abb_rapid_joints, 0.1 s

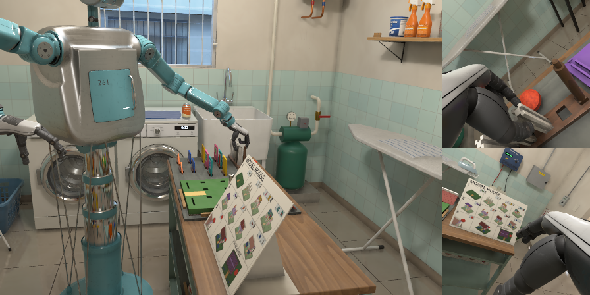R joints -1 113 -49 108 -144 -34 -121, 337 -431 1129, 16 36 -92, 88 38 30, 96, tips 15 -12 123, 21 106 124, 4 106 125. L joints -21 55 7 79 29 -39 51, 312 640 915, 0 0 -100, -69 -72 0, 17, tips 15 -24 124, 15 -70 125, 7 -43 74. Torso joints 495. Base. Camera 1279 -980 1450, -53 80 -27, 83 56 4
T_ROB_R: MoveAbsJ [-1.4,113.2,-48.8,107.8,-143.7,-34.0,-120.7], vmax, fine, tool0;
T_ROB_R: g_MoveTo 96.0;
T_ROB_R: Set_thumb [15.0,-12.0,123.1];
T_ROB_R: Set_index [21.2,105.6,124.2];
T_ROB_R: Set_middle [4.1,106.3,125.3];
T_ROB_L: MoveAbsJ [-21.2,55.2,7.3,79.3,29.4,-39.2,51.4], vmax, fine, tool0;
T_ROB_L: g_MoveTo 17.4;
T_ROB_L: Set_thumb [15.4,-24.3,124.1];
T_ROB_L: Set_index [15.1,-70.2,125.0];
T_ROB_L: Set_middle [6.7,-43.2,73.8];
Set_torso [495.1];
Set_base [0.0,0.0,0.0];

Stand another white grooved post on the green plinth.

T_ROB_L: MoveAbsJ [-20.6,54.8,6.8,78.6,29.0,-38.8,51.2], vmax, fine, tool0;
T_ROB_L: g_MoveTo 12.9;
T_ROB_L: Set_thumb [15.4,-26.8,124.1];
T_ROB_L: Set_index [15.1,-66.2,125.0];
T_ROB_L: Set_middle [6.7,-43.2,73.9];
Set_base [-0.1,-0.2,0.0];
